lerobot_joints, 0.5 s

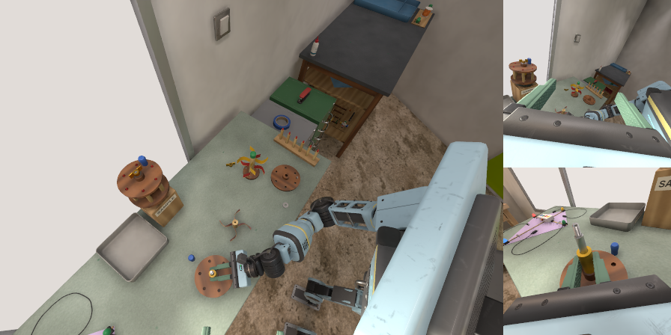R joints 48 18 -58 109 -12 -50 -134, 531 23 892, 83 44 -34, 47 -88 1, 21. L joints 82 54 -23 130 -72 49 3, 398 118 1297, 28 -95 -11, -95 -29 10, 110. Torso joints 449. Base. Camera 424 75 1757, 13 -50 -86, -94 -34 5
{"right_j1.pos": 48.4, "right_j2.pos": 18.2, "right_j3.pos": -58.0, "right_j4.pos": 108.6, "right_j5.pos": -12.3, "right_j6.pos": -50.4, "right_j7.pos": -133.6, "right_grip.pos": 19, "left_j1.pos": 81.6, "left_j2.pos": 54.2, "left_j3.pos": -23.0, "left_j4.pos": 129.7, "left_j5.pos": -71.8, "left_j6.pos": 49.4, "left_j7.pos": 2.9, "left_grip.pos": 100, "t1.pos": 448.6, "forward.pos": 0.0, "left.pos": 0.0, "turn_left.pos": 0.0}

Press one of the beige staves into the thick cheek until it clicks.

{"right_j1.pos": 47.9, "right_j2.pos": 19.5, "right_j3.pos": -58.1, "right_j4.pos": 111.4, "right_j5.pos": -11.6, "right_j6.pos": -52.3, "right_j7.pos": -133.9, "right_grip.pos": 35, "left_j1.pos": 81.7, "left_j2.pos": 54.2, "left_j3.pos": -23.0, "left_j4.pos": 129.7, "left_j5.pos": -71.8, "left_j6.pos": 49.4, "left_j7.pos": 3.0, "left_grip.pos": 100, "t1.pos": 448.5, "forward.pos": 0.0, "left.pos": 0.0, "turn_left.pos": 0.0}
